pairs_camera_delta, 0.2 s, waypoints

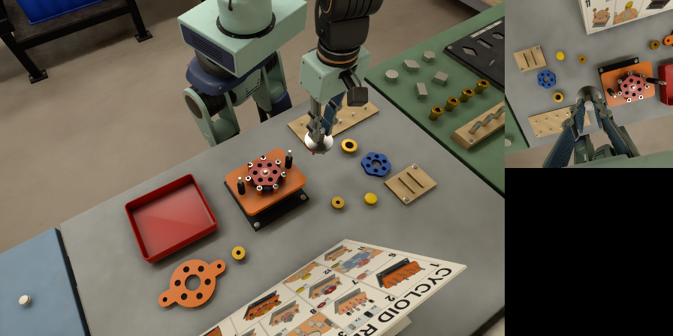R 140 -80 648, 4 54 84, -86 45 -25, 19. Base. Camera 682, -4 -53 -85

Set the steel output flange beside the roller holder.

position x=+15 y=+20 z=+41 rotation rx=+0.0 ry=+0.3 rz=-0.2 grip=-19
